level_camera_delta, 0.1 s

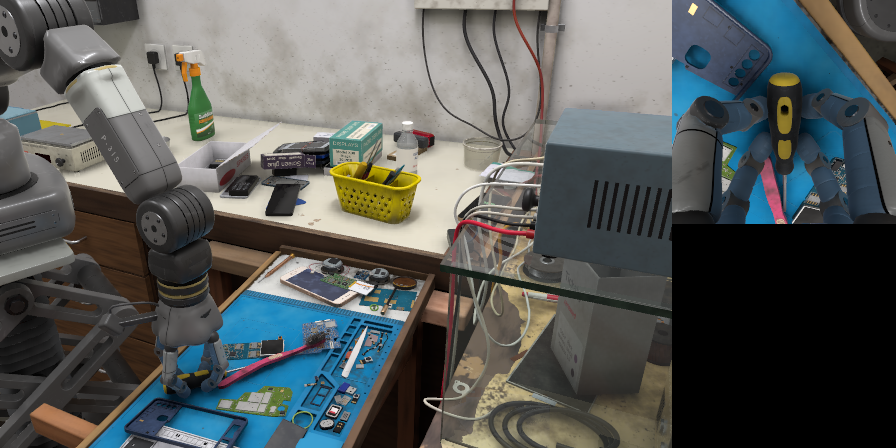R -202 506 598, -4 100 -3, 37 4 93, 27, tips 0 -20 123, 22 0 123, 0 20 123, -19 0 123. Camera 1168, -1 43 90, 100 3 0

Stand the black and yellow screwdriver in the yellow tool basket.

R499501500500500500484t500519490i473500485m500477487r523500487
